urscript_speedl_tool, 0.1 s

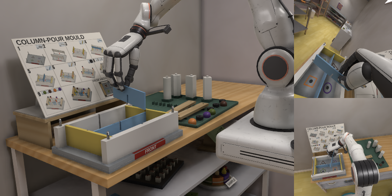R -94 231 1171, -8 100 -6, -73 -10 -68, 0, tips 21 54 176, 29 77 178, 6 75 177, -18 72 172, -39 74 155. Base. Camera 426, -1 23 97, 100 4 0

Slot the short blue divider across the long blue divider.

speedl(in_tool([0.029, 0.133, 0.062, 0.02, 0.10, -0.56]), a=5)
rq_move(255)
set_thumb([0.000, 0.000, 0.000])
set_index([0.000, 0.000, 0.000])
set_middle([0.000, 0.000, 0.000])
set_ring([0.000, 0.000, 0.000])
set_little([0.000, 0.000, 0.000])
set_base([0.000, 0.000, 0.00])
